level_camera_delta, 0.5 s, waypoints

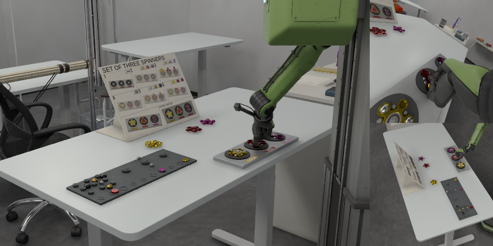R 251 642 1676, -13 99 5, 40 0 92, 0, tips 18 40 104, 20 50 105, 7 43 68, -10 40 60. Camera 668, 0 32 95, 100 0 0

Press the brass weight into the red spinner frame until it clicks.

R493479499500500500500t500494502i499510502m500501504r500500506
